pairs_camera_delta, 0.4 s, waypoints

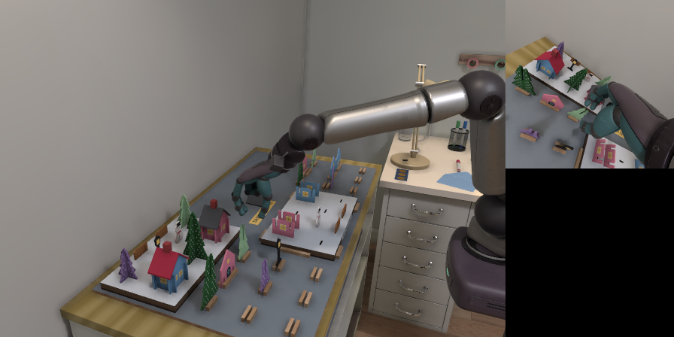R -1 100 953, -2 92 39, -91 -18 37, 31, tips 15 24 125, 24 70 125, 6 70 125, -10 40 66, -21 39 59. Base. Camera 631, 0 -92 -39

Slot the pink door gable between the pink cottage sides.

position x=-57 y=+60 z=-32 rotation rx=-0.3 ry=-0.3 rz=-1.4 grip=-1 thumb thumb_x=+0 thumb_y=+0 thumb_z=+0 index index_x=+0 index_y=+0 index_z=+0 middle middle_x=-1 middle_y=+0 middle_z=+0 ring ring_x=+0 ring_y=+0 ring_z=+0 little little_x=+0 little_y=+0 little_z=+0
